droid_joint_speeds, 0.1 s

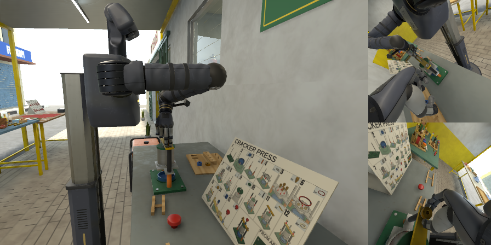R joints 94 1 -106 123 -72 103 40, 257 -53 231, 0 0 -100, -16 -99 0, 27, tips 15 24 125, 24 67 126, 6 65 125, -10 40 66, -21 39 60. L joints 116 97 -108 124 128 -90 -77, 290 333 332, 0 0 -100, 30 95 0, 20, tips 16 -22 107, 17 -72 108, 6 -43 74, -10 -40 66, -21 -39 60. Torso joints 846. Base. Camera 162 -871 466, 20 97 -17, 98 -20 1

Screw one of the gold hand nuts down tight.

[-0.12, 0.43, 0.07, -0.33, 0.53, -0.45, 1.09, 0.84, 0.007, 0.140, -0.028, -0.009, -0.075, -0.019, 0.000, -0.033, -0.017, 0.000, 0.000, 0.000, -0.003, 0.000, -0.012, 0.00, -0.02, 0.00, -0.01, 0.00, 0.01, 0.01, 0.79, 0.000, 0.000, 0.000, 0.000, 0.000, 0.000, 0.000, 0.000, 0.000, 0.000, 0.000, 0.000, 0.000, 0.000, 0.000, 0.000, 0.000, 0.000, 0.00]
